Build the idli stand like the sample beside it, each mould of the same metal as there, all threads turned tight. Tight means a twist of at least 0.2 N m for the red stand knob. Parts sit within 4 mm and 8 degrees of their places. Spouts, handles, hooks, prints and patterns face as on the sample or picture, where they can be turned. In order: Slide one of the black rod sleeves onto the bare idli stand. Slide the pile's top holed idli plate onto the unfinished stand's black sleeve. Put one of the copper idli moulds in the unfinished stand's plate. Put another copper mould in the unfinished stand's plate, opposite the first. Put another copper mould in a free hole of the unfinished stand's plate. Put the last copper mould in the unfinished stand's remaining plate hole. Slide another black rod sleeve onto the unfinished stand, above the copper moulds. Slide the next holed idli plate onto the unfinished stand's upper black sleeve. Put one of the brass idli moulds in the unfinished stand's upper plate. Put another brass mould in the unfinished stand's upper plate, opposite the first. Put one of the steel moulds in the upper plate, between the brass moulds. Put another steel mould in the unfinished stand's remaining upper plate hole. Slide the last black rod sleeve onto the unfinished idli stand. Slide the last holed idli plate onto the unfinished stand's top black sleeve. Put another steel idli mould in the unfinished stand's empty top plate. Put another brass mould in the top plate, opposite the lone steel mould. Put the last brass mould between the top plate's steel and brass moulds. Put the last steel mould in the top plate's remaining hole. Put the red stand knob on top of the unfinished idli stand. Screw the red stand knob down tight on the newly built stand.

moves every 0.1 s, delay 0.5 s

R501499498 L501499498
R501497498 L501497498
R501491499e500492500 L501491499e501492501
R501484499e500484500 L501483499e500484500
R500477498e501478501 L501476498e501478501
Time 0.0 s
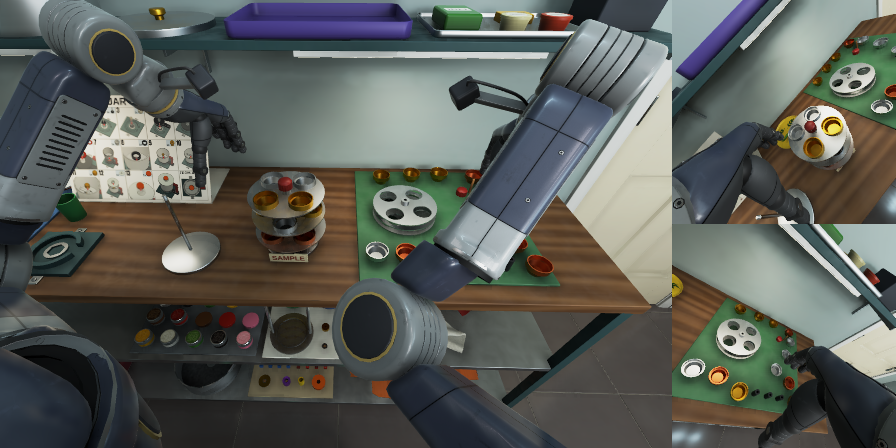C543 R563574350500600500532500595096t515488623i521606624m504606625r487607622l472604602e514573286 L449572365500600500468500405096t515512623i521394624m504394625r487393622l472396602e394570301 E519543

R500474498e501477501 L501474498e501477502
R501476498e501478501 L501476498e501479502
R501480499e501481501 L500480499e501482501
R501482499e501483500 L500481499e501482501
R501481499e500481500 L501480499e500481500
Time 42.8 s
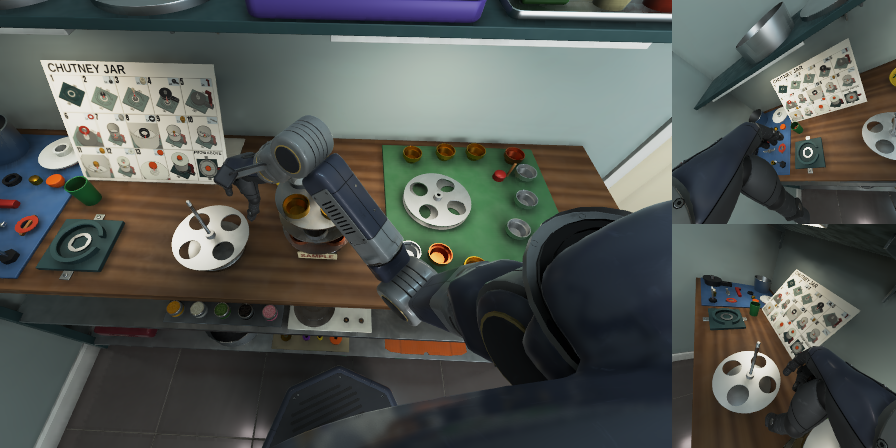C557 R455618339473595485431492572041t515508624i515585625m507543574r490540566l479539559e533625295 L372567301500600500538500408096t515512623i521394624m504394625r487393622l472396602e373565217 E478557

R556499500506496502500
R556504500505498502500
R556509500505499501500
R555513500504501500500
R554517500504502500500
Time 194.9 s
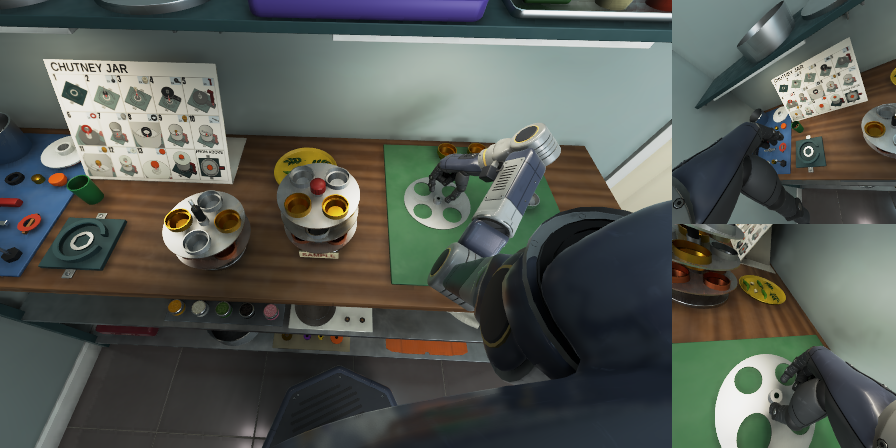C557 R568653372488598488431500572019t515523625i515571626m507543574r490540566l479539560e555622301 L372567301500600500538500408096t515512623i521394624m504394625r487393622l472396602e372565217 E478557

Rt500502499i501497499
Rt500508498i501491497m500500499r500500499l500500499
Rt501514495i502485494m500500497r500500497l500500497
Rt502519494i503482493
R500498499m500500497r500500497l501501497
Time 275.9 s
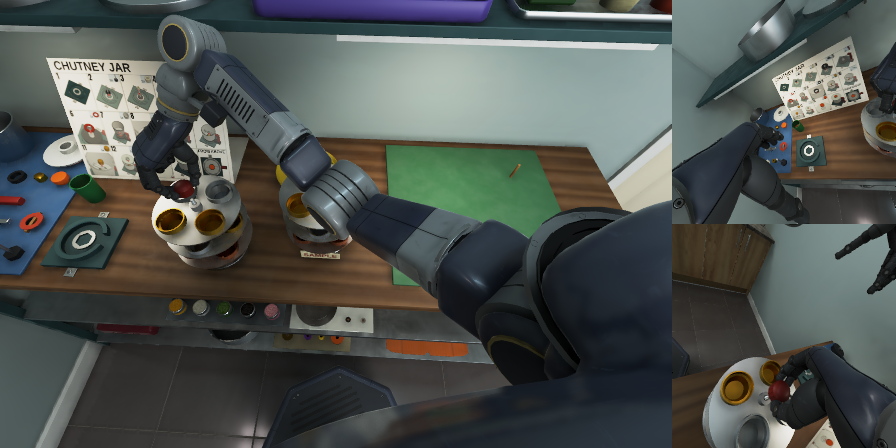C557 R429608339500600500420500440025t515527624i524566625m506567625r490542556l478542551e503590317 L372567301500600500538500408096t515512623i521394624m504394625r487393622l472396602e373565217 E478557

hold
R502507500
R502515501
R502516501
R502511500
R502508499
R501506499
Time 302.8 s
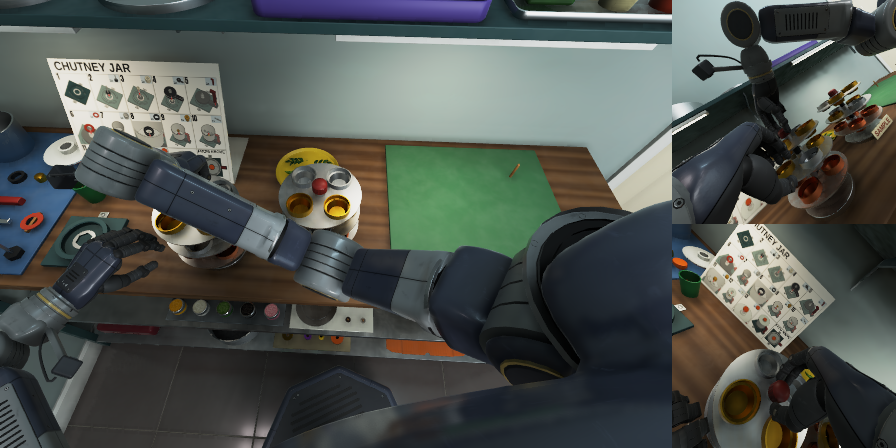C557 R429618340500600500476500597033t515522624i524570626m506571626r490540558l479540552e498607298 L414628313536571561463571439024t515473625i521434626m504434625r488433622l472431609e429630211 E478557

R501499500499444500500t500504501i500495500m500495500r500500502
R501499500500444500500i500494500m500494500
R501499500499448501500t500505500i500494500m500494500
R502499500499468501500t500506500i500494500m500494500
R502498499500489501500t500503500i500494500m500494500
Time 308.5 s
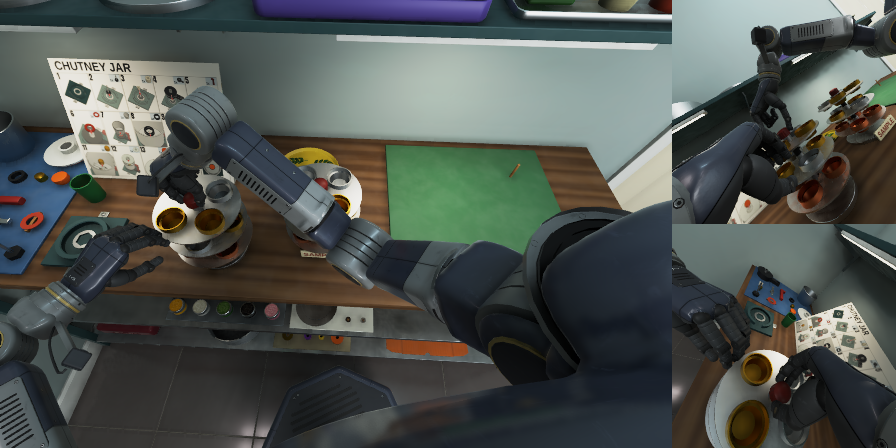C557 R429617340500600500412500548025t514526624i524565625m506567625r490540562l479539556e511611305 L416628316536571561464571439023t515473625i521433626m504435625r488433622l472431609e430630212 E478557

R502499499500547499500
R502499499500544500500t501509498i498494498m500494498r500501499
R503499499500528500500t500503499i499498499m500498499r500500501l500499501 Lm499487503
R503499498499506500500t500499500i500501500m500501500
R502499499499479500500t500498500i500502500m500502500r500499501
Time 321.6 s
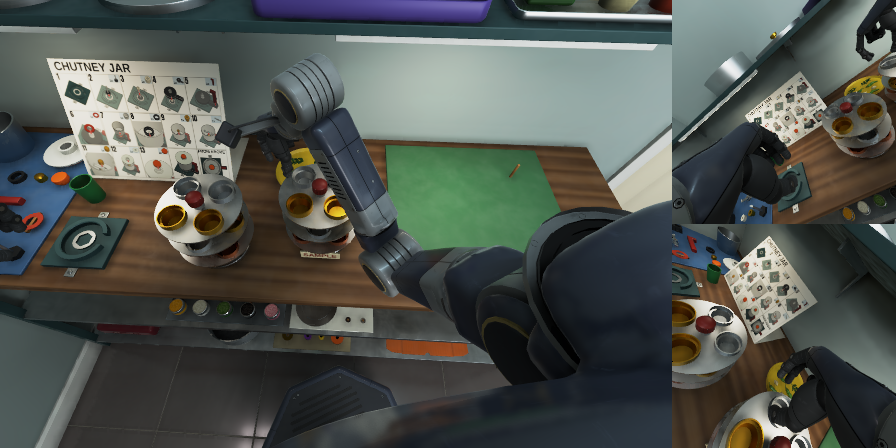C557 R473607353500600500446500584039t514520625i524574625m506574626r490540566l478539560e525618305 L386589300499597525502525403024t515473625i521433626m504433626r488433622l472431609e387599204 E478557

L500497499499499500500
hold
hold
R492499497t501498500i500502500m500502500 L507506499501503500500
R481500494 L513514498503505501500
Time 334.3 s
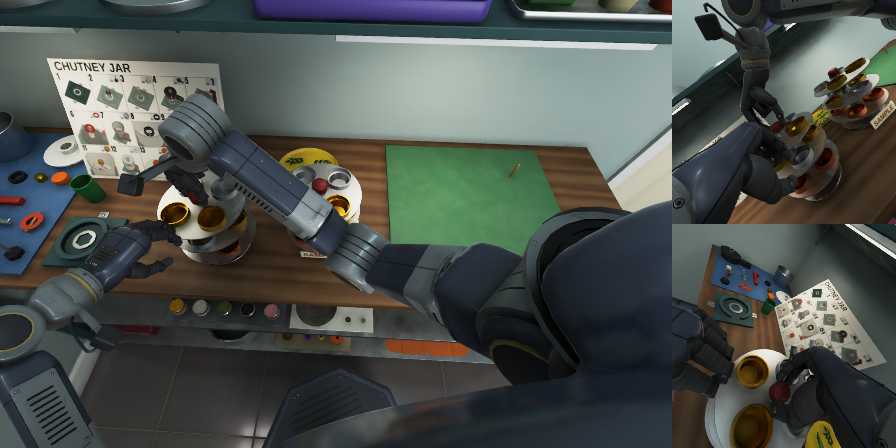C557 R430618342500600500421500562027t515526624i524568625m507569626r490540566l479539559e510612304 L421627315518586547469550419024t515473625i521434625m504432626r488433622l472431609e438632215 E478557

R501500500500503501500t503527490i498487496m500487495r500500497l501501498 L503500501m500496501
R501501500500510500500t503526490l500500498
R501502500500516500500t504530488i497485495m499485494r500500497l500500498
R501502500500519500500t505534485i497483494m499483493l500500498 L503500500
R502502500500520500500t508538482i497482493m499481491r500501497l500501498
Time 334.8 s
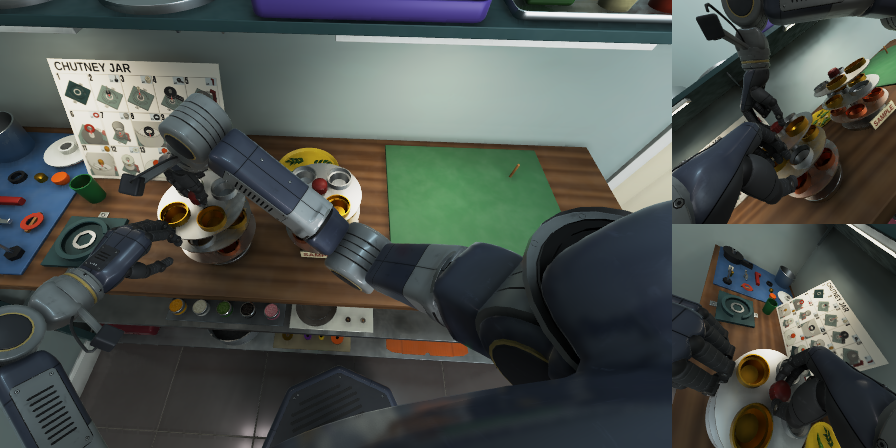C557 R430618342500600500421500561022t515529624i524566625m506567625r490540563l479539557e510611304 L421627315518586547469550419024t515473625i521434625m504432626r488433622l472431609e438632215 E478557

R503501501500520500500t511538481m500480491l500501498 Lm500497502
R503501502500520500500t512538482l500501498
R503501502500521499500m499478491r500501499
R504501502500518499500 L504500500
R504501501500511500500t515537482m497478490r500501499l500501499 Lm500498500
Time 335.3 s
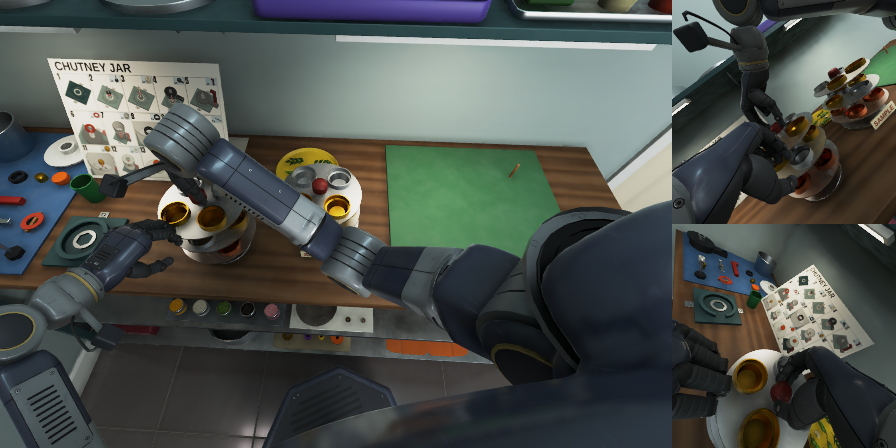C557 R430618342500600500437500578022t510529623i524565625m506568625r490540559l479540554e509612303 L422627316518586547469550419024t515473625i521434625m504432625r488433622l472431609e438632215 E478557

hold
hold
Rt516537481r499502499
R504501501 Lm500498501
hold
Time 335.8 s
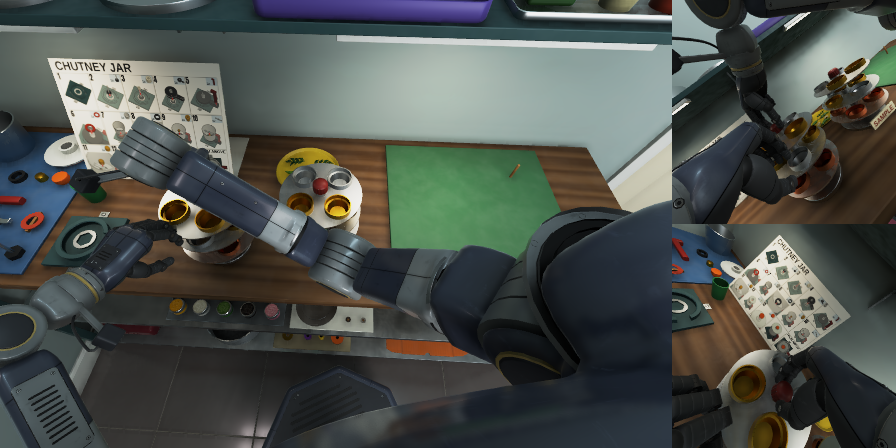C557 R430618342500600500465499594021t508530623i525563624m508569625r490541557l478541551e504610301 L422627315518586547469550419024t515473625i521434625m504432626r488433622l472431609e439632215 E478557

hold
R504501501499499500500 L503500501m500499500
R504501501500496500500 L503500502
R503501500500494499500 L503500502
R503501500500494499500 L503500502
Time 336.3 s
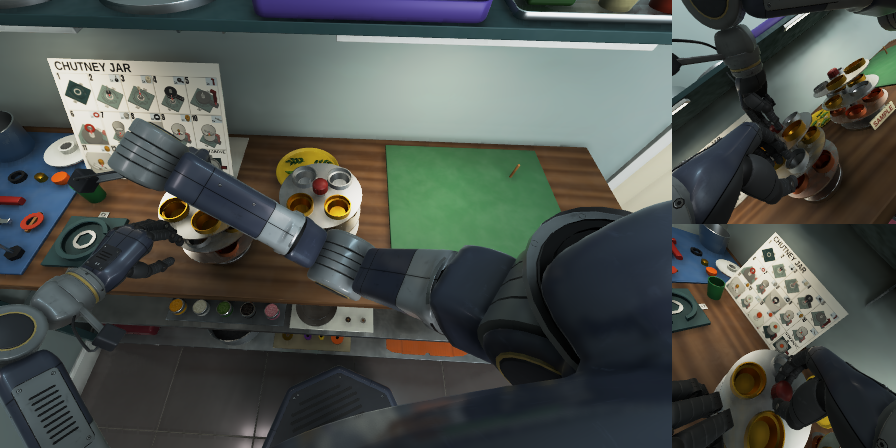C557 R430618342499600501466499594021t514530623i525564624m507569625r490543556l478542551e504610300 L422627315518586547469550419024t515473625i521434625m504433626r488433622l472431609e439632215 E478557

R503501501499497500500t508536482i496482493 L505500501500498500500
L507500500500496500500m500496502
L509500499500495500500m500495502
L509500499500494501500m500494502
L509500499500494501500m500494502
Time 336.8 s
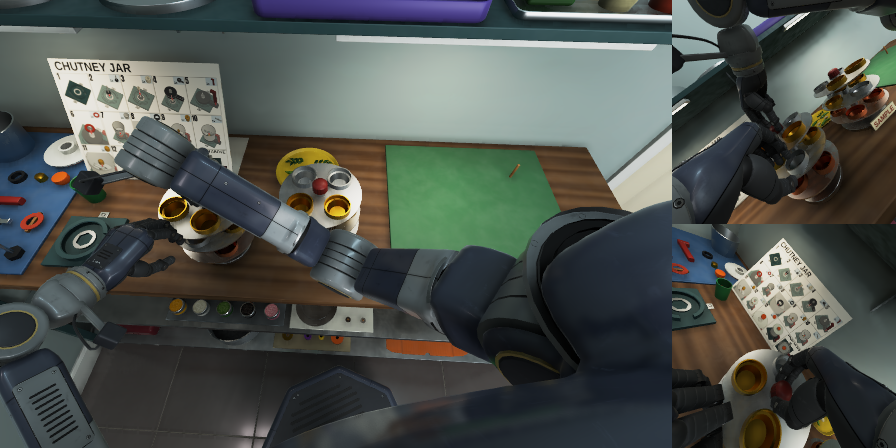C557 R430618342500600501459499591021t517530623i524564624m506568624r490543556l478542551e505610301 L422627316518586547469550419023t515473625i521434625m504435624r488433622l472431609e438632215 E478557

Rt506536482 L509500499499494500500e530498510
L509501499499495500500i500499500m500494502e527497508
Rt505536482 L508501500500495500500
L505501500
L504500500m500493503
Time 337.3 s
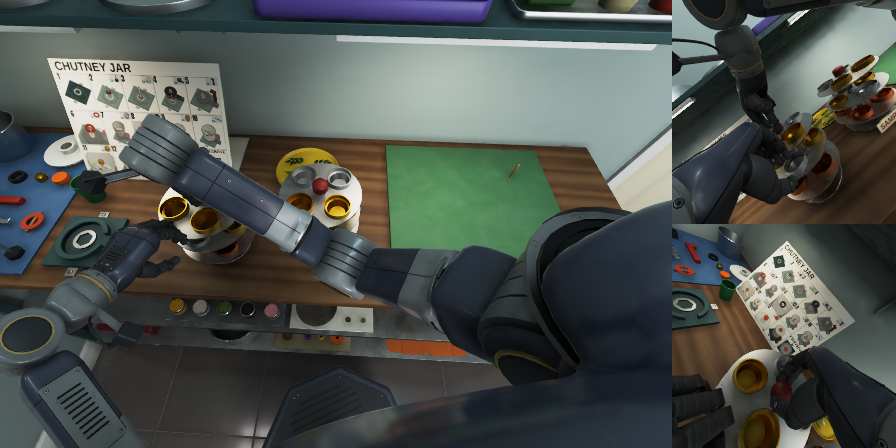C557 R430618343500600500457500590021t518530623i523565624m506568624r490543556l478542551e505610301 L425626316513586549476551417023t515473625i521434625m504435625r488433622l472431609e451633219 E478557

hold
Rt504536483
Rt503527489i498486496m500484494
Rt501510497i499495499m500494498 L503501499
Rt500499500i500501500m500501500 L502501497
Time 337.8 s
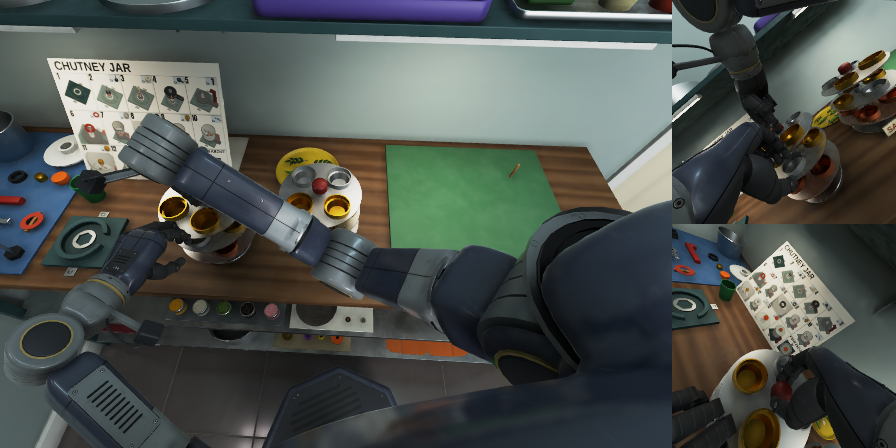C557 R430618343500600500457500590021t518530623i523565624m506568624r490543556l478542551e505610301 L427626315510586550483551415023t515473625i521434625m504435625r488433622l472431609e466631225 E478557

Rt500498500i500502500m500502500 L501500497499501500500m501494501
Rt501498500i500503500m500503500 L499500497499503500500
R502500500500506500500t501497500i500504500m500504500 L494500499500506500500
R502499500500511500500t499490500i500508500m500507500r500498504l501498504 L490500500500509500500m500499500
R501498500500513500500t498491500i500508500m500504500l500499503 L488500501500511500500
R500499500500514500500t498494501i500504501m500501501r500498507l501498506 L488500502500512500500m499501500
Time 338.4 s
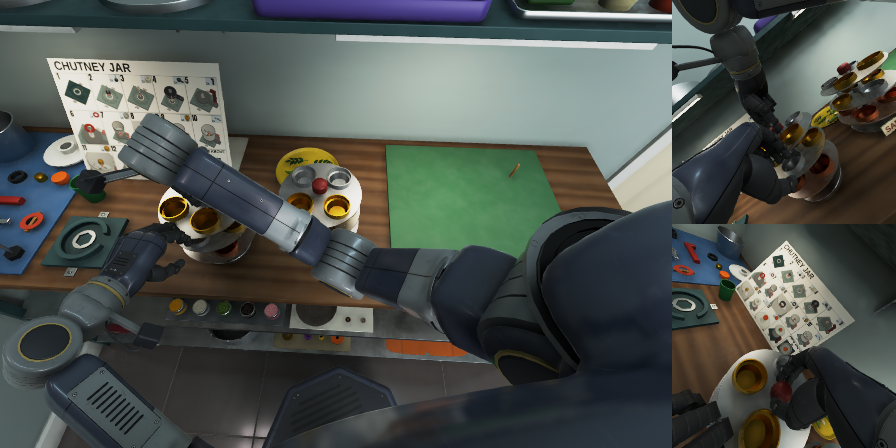C557 R430618343500600500457500590025t517528624i524567625m506569624r490543556l478542551e505610301 L427627314510586549483550415025t515473625i521434625m504432627r488433622l472431609e467631225 E478557

R501499500500514500500t498499501r500500504l500499503 L490500502500510500500m499503499
R501498500500513500500i500499500r500500504l500500503 L493499502501507500500m500504499
R503498500500513500500l500500502 L498498502m500503499
R503498500500512500500t500505500i500495500m500496500r500499503l501499503 L501499501
R502499500500507500500t500505500m500495500l501499502
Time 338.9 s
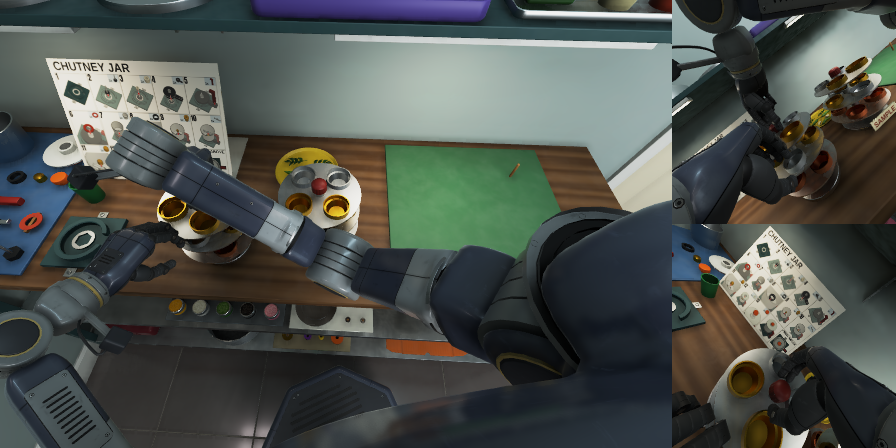C557 R430618343500600500472500596042t517519624i524576625m506576625r490541559l478541554e503609300 L423627314517587547470550418026t515473625i521434625m505429626r488433622l472431609e446633218 E478557

Rt500505500i500495500m500495500 L502500500
Rt500504500i500494500m500495500 L502499501
R501499499500500500500t500504500i500494500m500495500 L502499502
Rt500505500i500495500m500495500 L502499502
R501499499500501500500t499500500i500499500m500495500 L502500502
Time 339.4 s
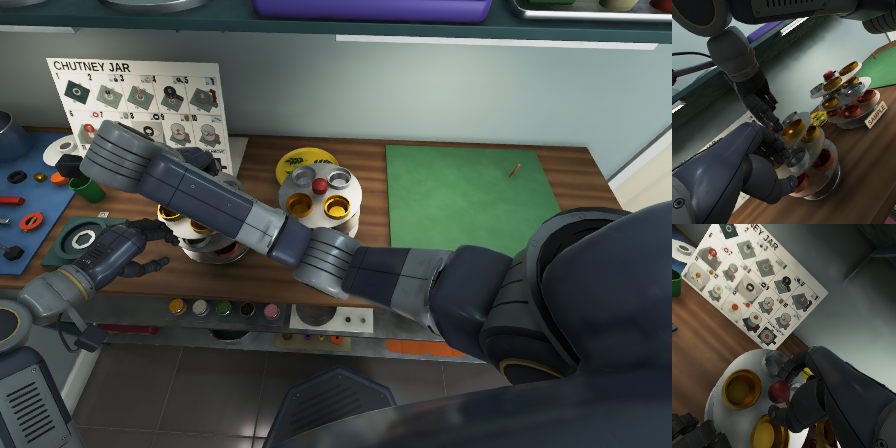C557 R431618343500600500496500600037t515521625i524573626m506573625r490540565l478539559e498606299 L420627315521586546463550422024t515473625i521434625m504433625r488433622l472431609e431631214 E478557

Rt500509498i499495499m500496499 L502500501
Rt502525492i498487496m500489495r500500498l500501498 L503500501
R501501499t505539483i497479492m499482491r500500497l501500497 L506500500500498500500
R501501500500499500500t506541480i497477491m499480490r500500497l501501497 L508500499500495500500m500498501
R502501500500496500500t506541480i497477491m499479490r500500497l501501497 L510500498499493500500m500497502
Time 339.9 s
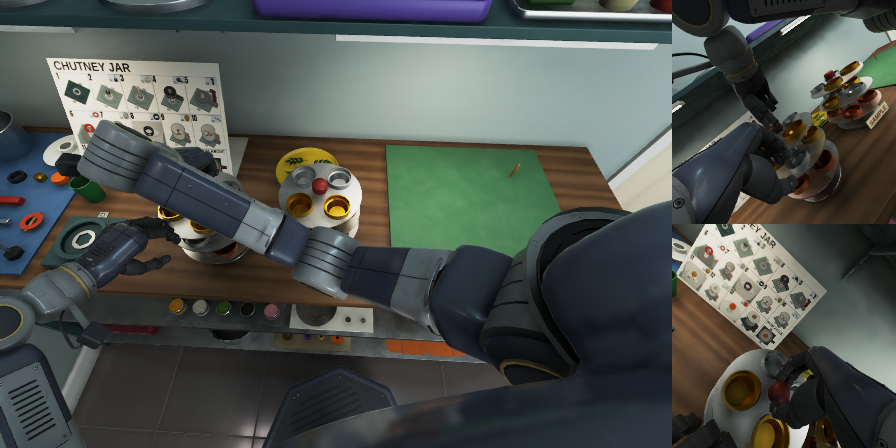C557 R431618343500600500497500600027t515525625i524567626m506566626r490540566l479539559e498605299 L420627316521586546463550422024t515473625i521434625m504434625r488433622l472431609e430631214 E478557

R502500500500492501500r500500497 L510500498499493500500m500496502
R502501500500490501500r500500497l500500498 L510501498500494500500
R501501500500489500500r500501497l500500498 L510500499500494500500
R501500500500490500500 L510500499500493501500m500495502
R501500500500490500500r500501497l500501498 L509500499500494501500m500494502
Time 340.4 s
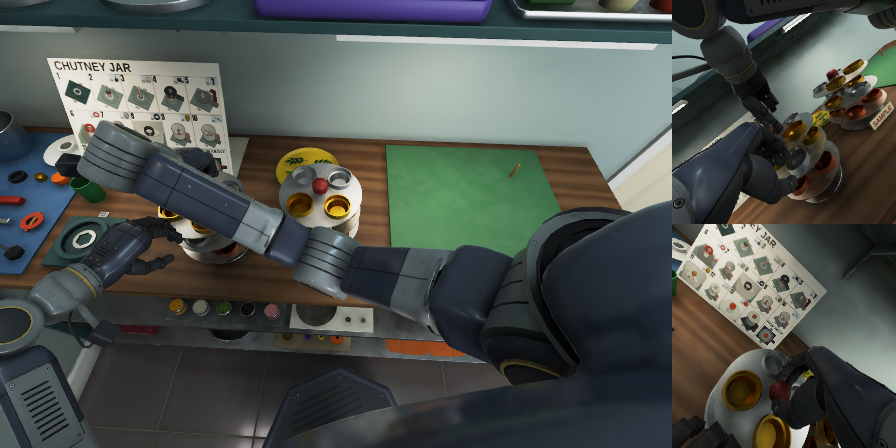C557 R431618343500600500496500600022t514528624i524565625m505565625r490540563l479540556e498605299 L422627317519586547468551420023t515473625i521434625m504436624r488433622l472431609e434632215 E478557

R501501500500491500500 L507500500499497500500
R501501500500492500500 L504500500m500493502
R501500500500492500500r500501499l500501499
R501500500500492500500 L502501501500500500500m500492502
R501501500500495500500
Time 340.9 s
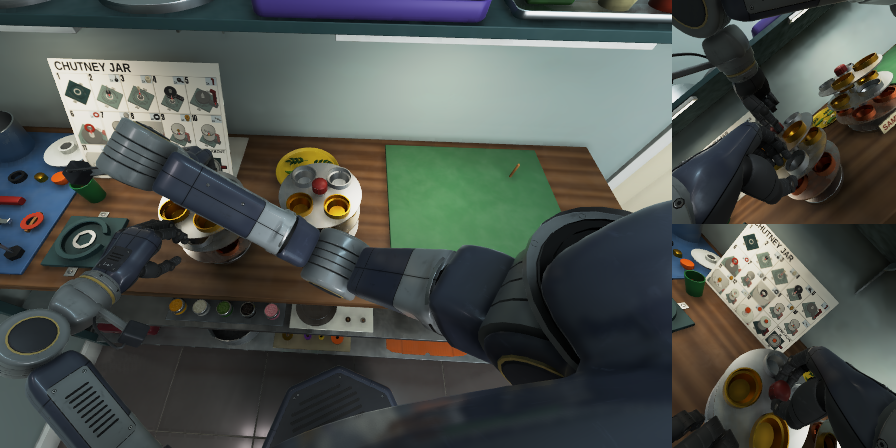C557 R430618343500600500478500597021t515528624i525565625m504565625r490541559l479540553e501608300 L425626316512586549479551417022t515473625i521434625m504436625r488433622l472431609e455633221 E478557

Lm500491502
hold
Lm500490503
R501500500500499500500t501540481i496477491r499501499 L502500501
R501500500500497500500 L505500501500497500500m500490503
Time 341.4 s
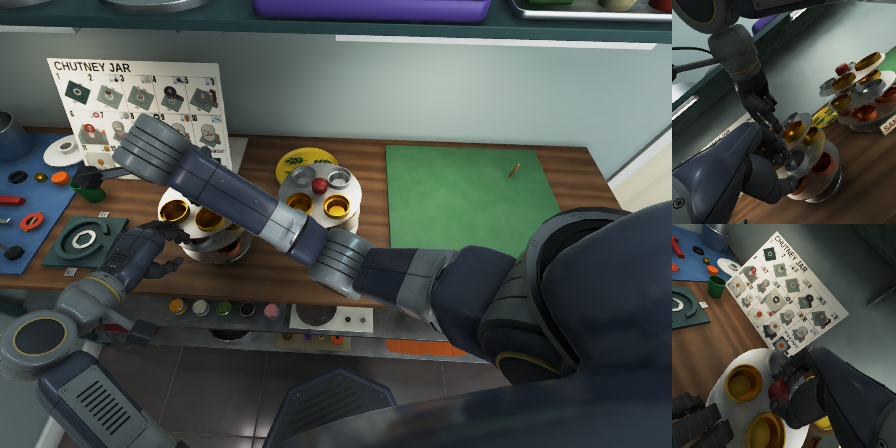C557 R431618343500600500464500593021t518528624i525565625m504564625r490542556l478542551e503609301 L426626316511586549480550416023t515473625i521434625m504436625r488433622l472431609e460632223 E478557

R501501500500494500500 L508500500500494500500e535491512
R501501500500493500500 L510500500500493500500m499489503e539488512
R501501500500493500500 L510500501500493500500e534487507
R501501500500493500500 L510500501500493500500e531487504
R500501500500493500500t500540481 L510500501500493500500
R501501500500494500500 L509500501499494500500m500489504
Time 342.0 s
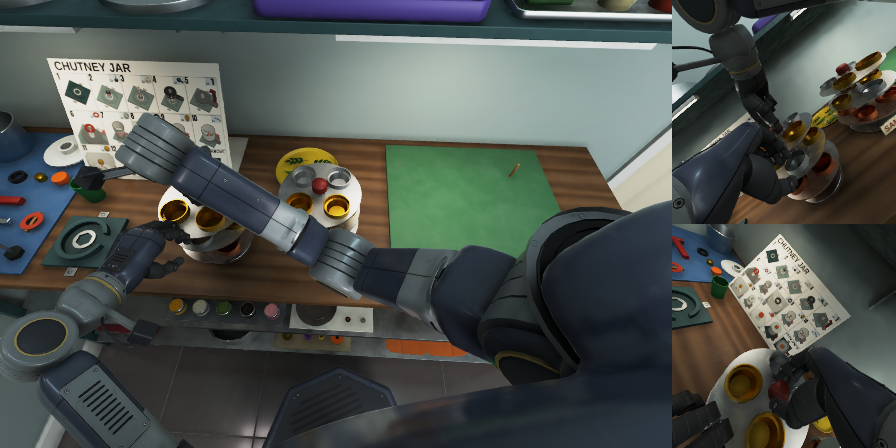C557 R431618344500600500461500592021t518528624i525565625m504563625r490543556l478542551e504610301 L427626316510586549482550416023t515473625i521434625m505435624r488433622l472431609e463632224 E478557

R501500500500495501500 L508500501499495500500
R501501500500497500500 L506500501500497500500m500488504
R501501500500498500500
hold
hold
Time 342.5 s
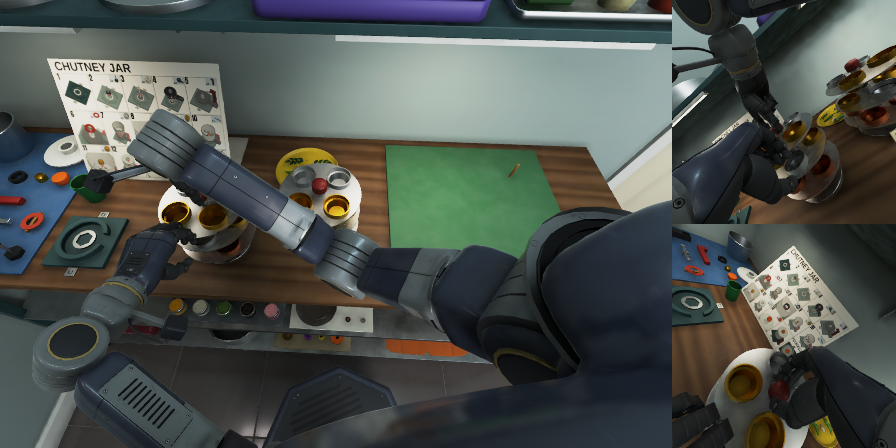C557 R430618344500600500450500587021t517528624i525565625m504564625r489543556l478542551e506611302 L430627315504586550494551414023t515473625i521434625m504435625r488433622l472431609e482625228 E478557

Rt499540481i495476491
R501501500500502500500 L501500502500501500500m499489503
R501501500500505500500e499498502 L499500502500502500500
R501501500500509500500 L497500502500504500500
R502501501500512500500 L496500502500504500500
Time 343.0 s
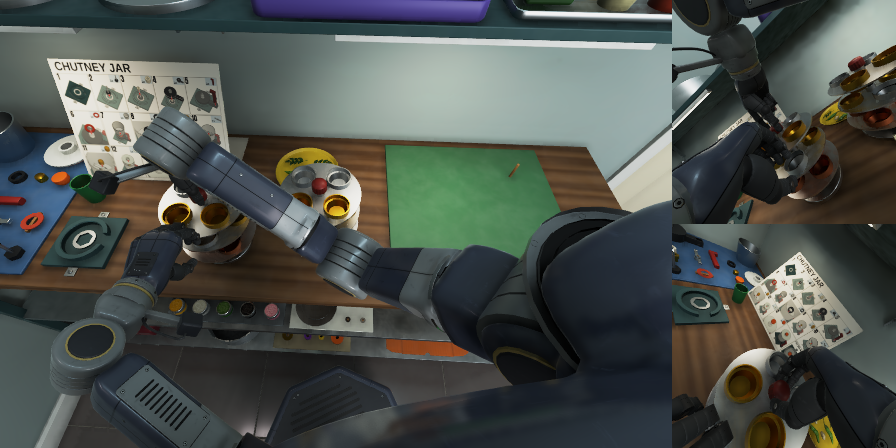C557 R430618344500600500446500584021t517528624i525565625m504564625r489543556l478542551e506611302 L432627315501587550498550414024t515473625i521434625m504434626r488433622l472431609e487622227 E478557

R502501501500513500500 L497501502500504500500m499488503
R502501501500514499500 Lm499487502
R502501501500515499500 L501501503
R503501501500515500500t505540481i497477491m502478489
R504500501499514500500 L502500503
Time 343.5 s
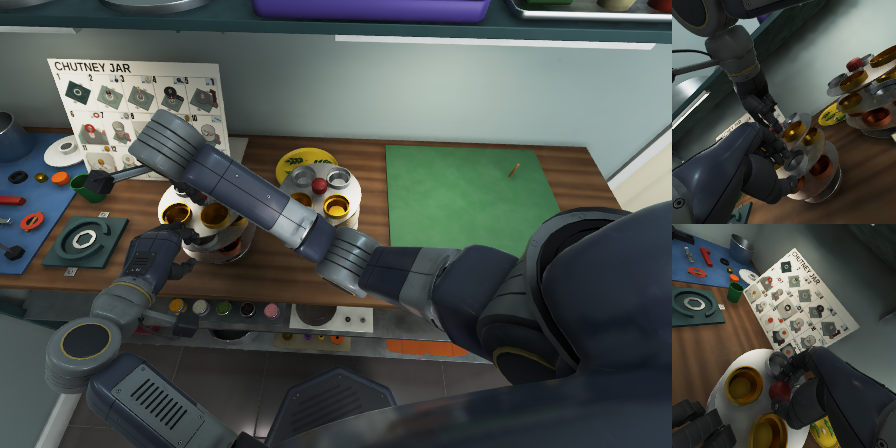C557 R430618343499600500452500588022t514528624i523565626m504565625r489543556l478542551e506610302 L431626315502587550496550414023t515473625i521434625m504435625r488433622l472431609e484623227 E478557

R504501501499513500500 L503500502500499500500
R502501500500512500500t509540481m496480491 L503500502m499486504
R502500499500510500500 L503500502
R503500499500507500500t512541481
Rm497478490 L503500502500500500500m500485505
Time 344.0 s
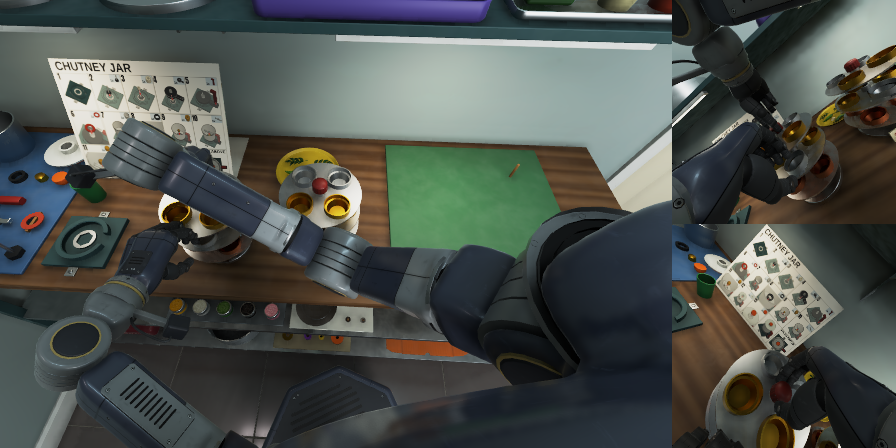C557 R430618344500600501475499597022t509528624i524564625m506566625r489543556l478542551e502608301 L430627315504586550493550414023t515473625i521434625m504435624r488433622l472431609e481625228 E478557

Rt515540482
hold
Rt515540481 Lm500484505
R503500500499502499500
R503500500499506499500t516541480m495478489
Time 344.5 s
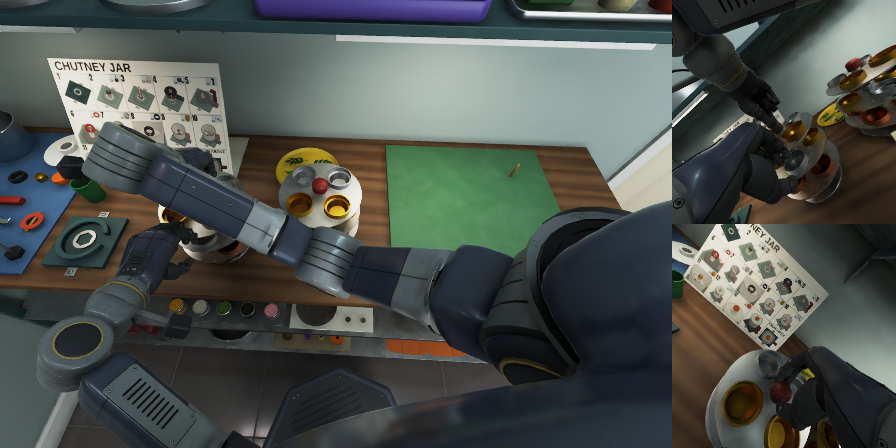C557 R430618344499600501494499600022t507529623i524564625m508567625r489543556l478542551e499606300 L431627315504586550494550414023t515473625i521434625m504435624r488433622l472431609e482625227 E478557

R503500500500509500500 L504501504500500500500m499483504
R503500500500510500500t518541480m496477489
R503500499499511500500 L506500503499500500500
R503500498499511500500 Lm500483503
R503500498500509500500t519541480i496477490 L506500503500500500500
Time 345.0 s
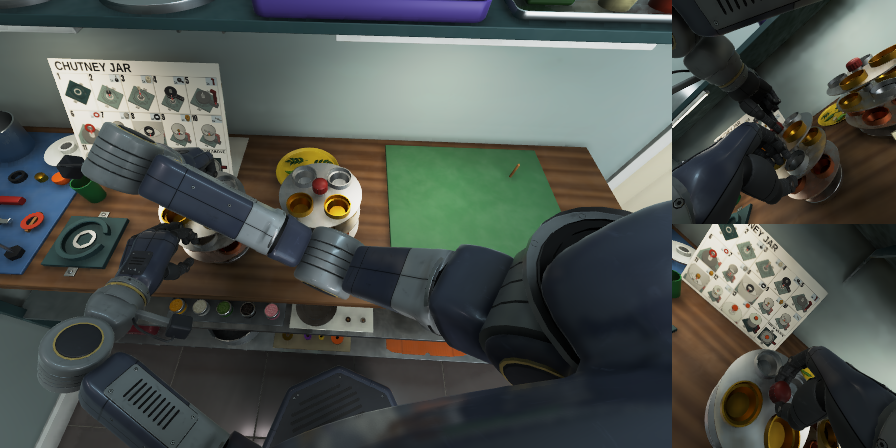C557 R430618344500600500495500600022t508528623i524564625m510567625r489543556l478542551e498606300 L431626315503586550494550414023t515473625i521434625m504435625r488433622l472431609e483625227 E478557

hold
R503500498499503500500 L505500502
Rt519542479i496476490
hold
hold
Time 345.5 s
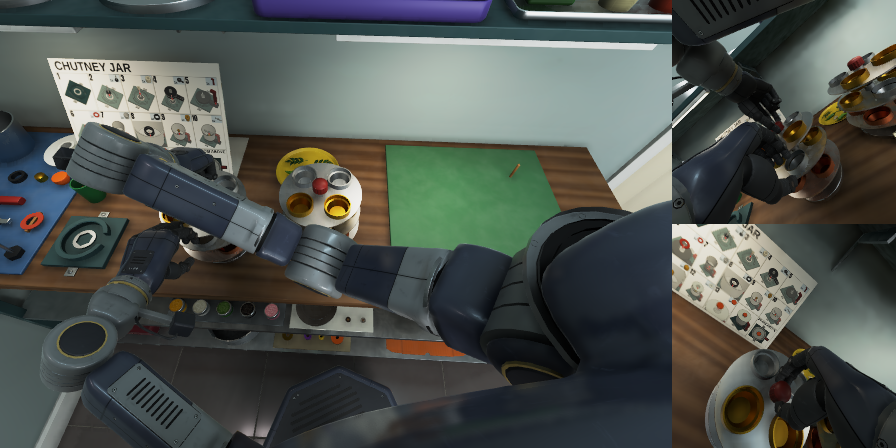C557 R430618344500600500511500599022t509528623i524564625m508567625r489543556l478542551e495603299 L431626315502587550496550413023t515473625i521434625m504434626r488433622l472431609e484624227 E478557

R502500498500499500500 Lm501483504
R502499498500496500500t519542479 L505500501
R502499499500494500500 L505500499
R502499500500494500500t515535485i496480492m498481491 L505500498m501484503
R501498500499497500500t506514497i498492498m499493498 L504500497
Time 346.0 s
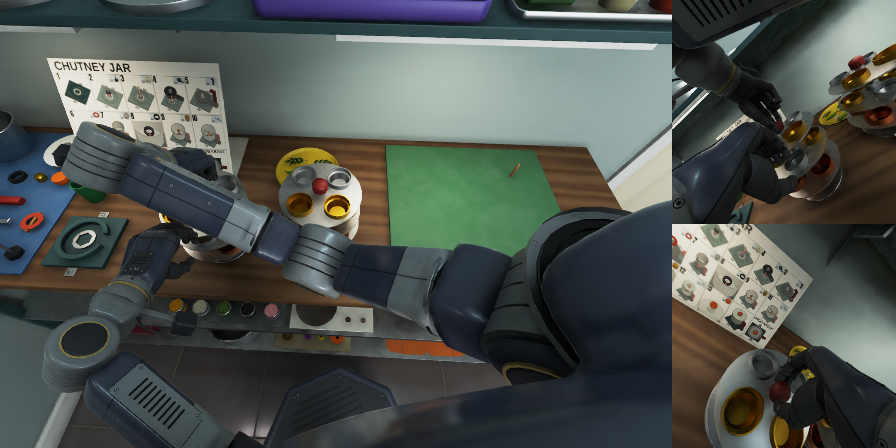C557 R431618344500600500515500599022t511528624i525564625m508567625r489543556l478542551e495602298 L431627315502587550497550413024t515473625i521434625m504434625r488433622l472431609e484624227 E478557

Rt498500500i500501500m500501500 L503500496m501488502e504497502
R501499499t498499499i500502500m500503500 L502500495m500491502
Rt499498499i500503500m500504500 L502500494m500495501
Rt500497500i500503500m500504500
Rt501491500i499509500m500509500r500499502l500500502 Lm500506499
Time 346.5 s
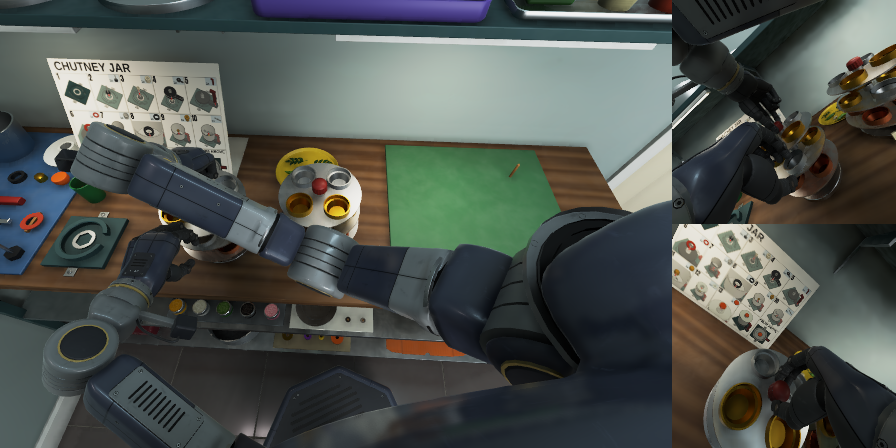C557 R431618344500600500505500600023t514527624i525565626m508566625r489543556l478542551e496604299 L431627314502587550496550413026t515473625i521434625m504429627r488433622l472431609e485623227 E478557

Rt502493501i499507500m499505500r500498506l501498505 Lm499512498
Rt502496500r500499504l501497505 Lm499511497
Rl501498505 Lm500507498
Ri499500500r501498503l500500503
Rt501500500r501498504l500500502
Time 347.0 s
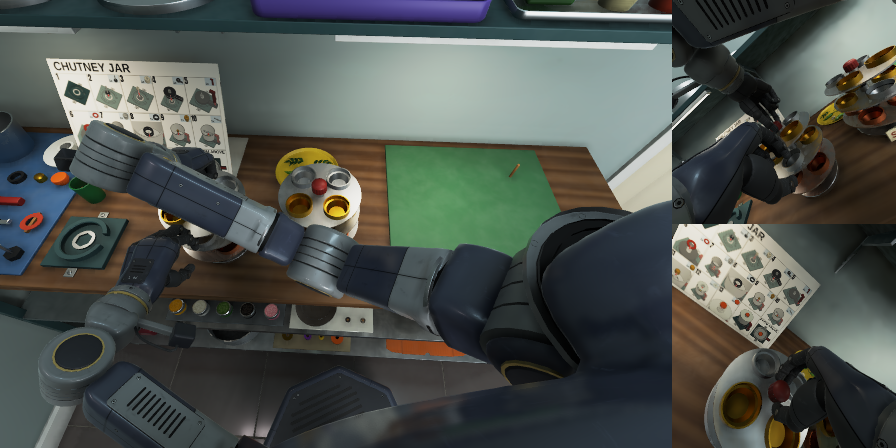C557 R431618344500600500506500600032t512523624i526569626m508571626r489543556l478542551e496604299 L432627312502587550496550414031t515473625i521434625m505420628r488433622l472431609e487622226 E478557

R501499499l500500502
Rr500500502
Rr499501502l501500501
hold
Rr500501501
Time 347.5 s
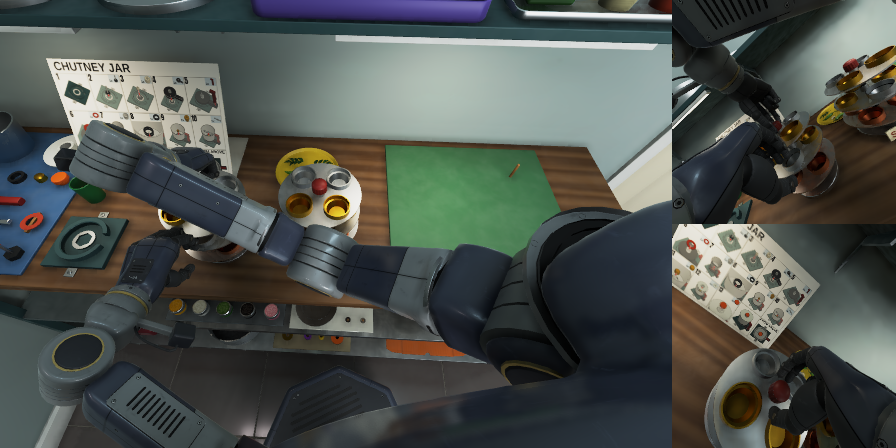C557 R431618344500600500506500600042t514518624i524576626m507576626r490540562l478540558e496604299 L432627312502587550496550413024t515473625i521434625m504433625r488433622l472431609e487622226 E478557

R500495499 L498499498500501500500
R501486499 L493498495499504500500
R505479502500498500500 L487497493499507500500
R513476508500496500500 L481496491499510500500
R521480514500494500500 L477494489498512500500
R527489518501491500500 L475492487497512501500
R530497519500490500500 L475492486496510501500
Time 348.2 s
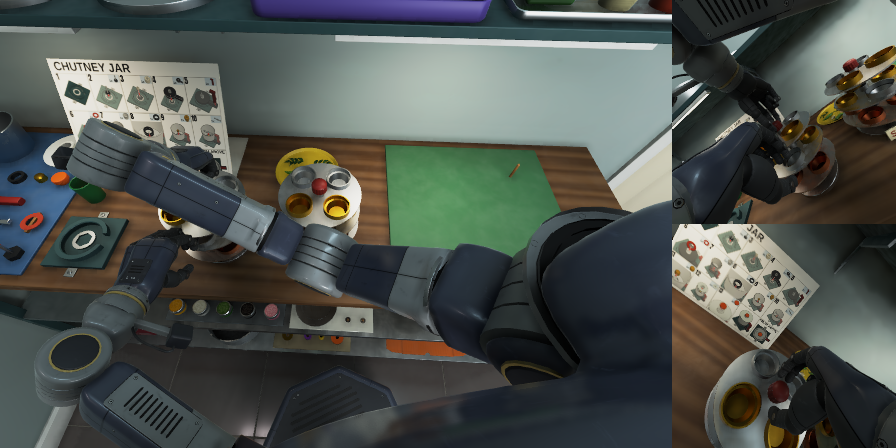C557 R430616343500600500506500600043t515518624i524576626m507576626r490540566l479539560e495603299 L431627311503587550494550413024t515473625i521434625m504433625r488433622l472431609e486622227 E478557

R535499522500490500500 L473484487495506501500
R540498526500488500500 L469472489494499501500
R542498528500487500500 L469466491493493502500
R539498526500488500500 L473466492493491503500
R534499522500490500500e524505510 L478470494494491502500
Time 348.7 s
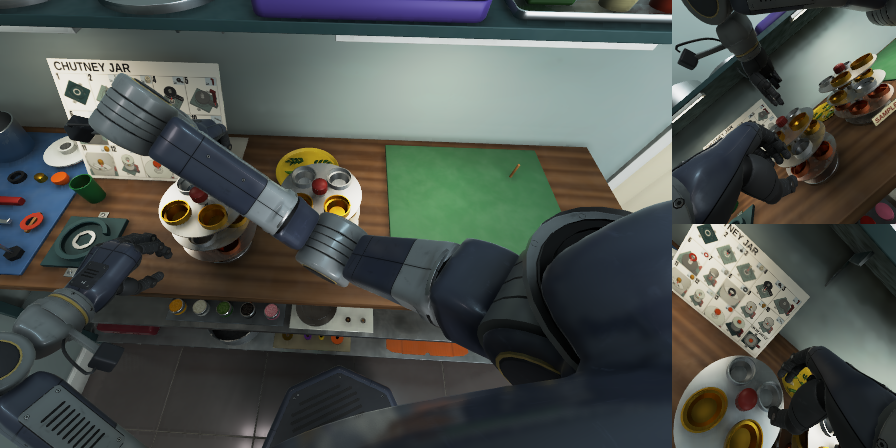C557 R440608350500600500494500600043t515518624i524576626m507576626r490540566l479539560e500603303 L419624306511589544477546414024t515473625i521434625m504433625r488433622l472431609e456633221 E478557

R528499517500491500500 L482476495495492501500
R521499513500493500500 L486482496496494501500
R515498509500496500500 L490487496498495501500
R511499506500497500500 L494491497499497500500
R508499504 L497494498499498500500
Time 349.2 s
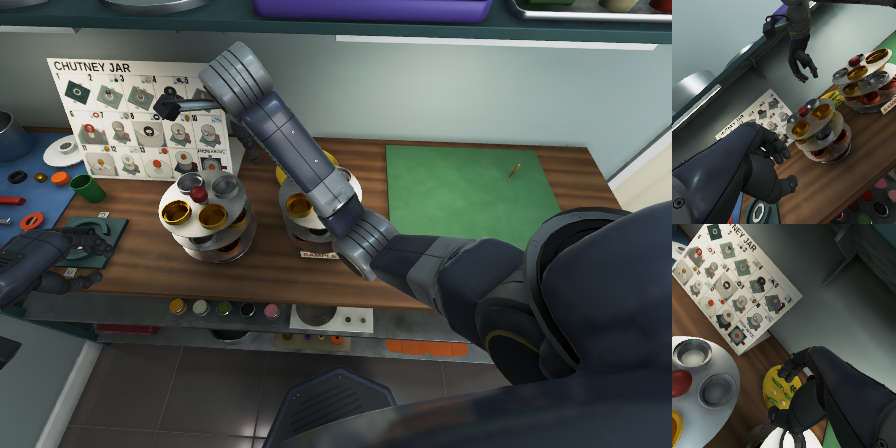C557 R460607364500600500473500596043t515518624i524576626m507576626r490540566l479539560e514610309 L403609300506594533482534408024t515473625i521434625m504433625r488433622l472431609e417626211 E478557

L499496499
R502499500
hold
hold
hold
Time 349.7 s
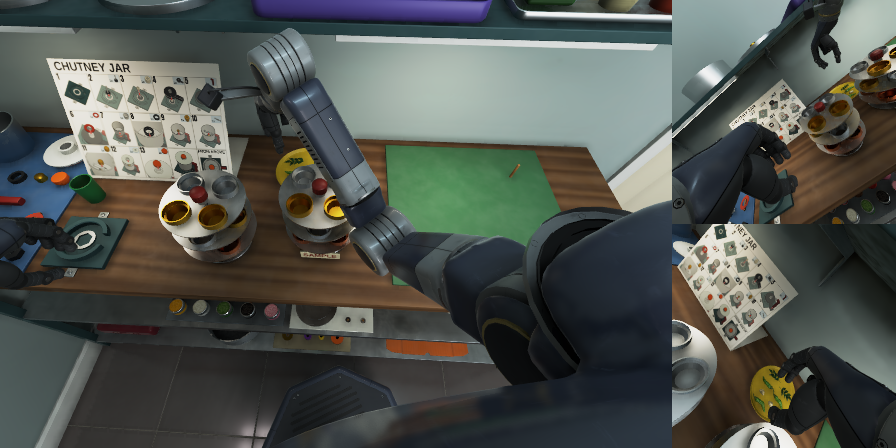C557 R469607370500600500463500593043t515518624i524576626m507576626r490540566l479539560e521611312 L397601299503596529490529405024t515473625i521434625m504433625r488433622l472431609e404619211 E478557

hold
hold
hold
hold
hold
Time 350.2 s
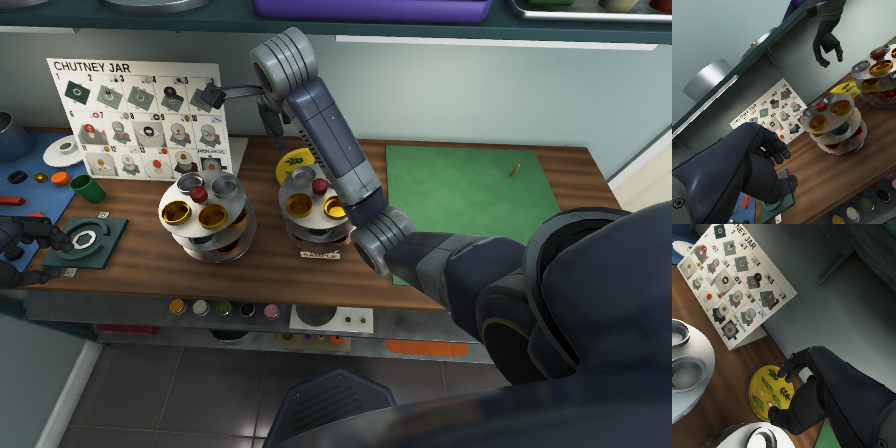C557 R469607371500600500463500593043t515518624i524576626m507576626r490540566l479539560e521611312 L396601298503596528491529405024t515473625i521434625m504433625r488433622l472431609e403618211 E478557

hold
hold
hold
hold
hold
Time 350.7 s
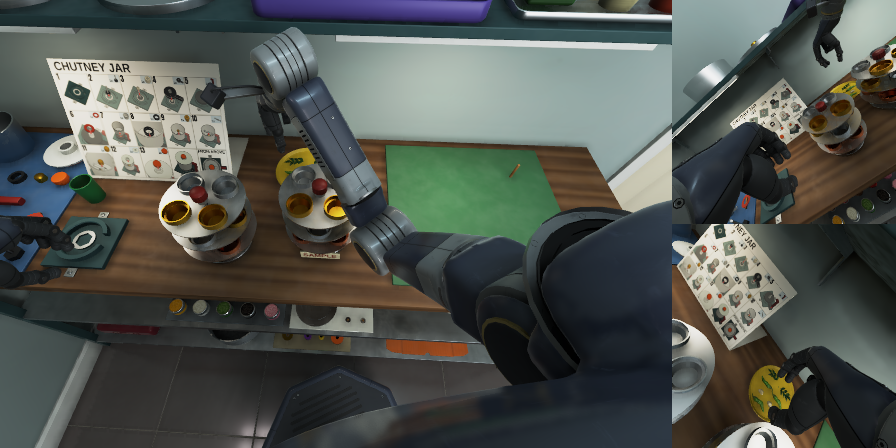C557 R469607371500600500463500593043t515518624i524576626m507576626r490540566l479539560e521611312 L396601298503596528491529405024t515473625i521434625m504433625r488433622l472431609e403618211 E478557

done
